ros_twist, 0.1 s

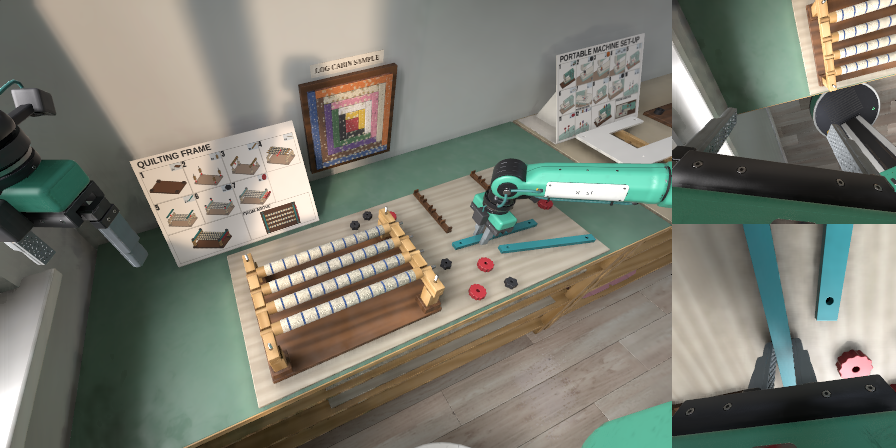R 456 -527 24, 1 0 -100, -90 43 -1, 20. L 664 195 427, 0 0 -100, -71 -71 -1, 110. Base. Camera 296 112 709, 52 -42 -75, -67 -74 -5

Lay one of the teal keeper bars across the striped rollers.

right_twist: {linear: {x: 0.000, y: -0.001, z: 0.017}, angular: {x: 0.00, y: 0.00, z: 0.00}}
right_gripper: {position: 0.000}
left_twist: {linear: {x: 0.000, y: 0.000, z: 0.000}, angular: {x: 0.00, y: 0.00, z: 0.00}}
left_gripper: {position: 0.110}
cmd_vel: {linear: {x: 0.000, y: 0.000}, angular: {z: 0.00}}
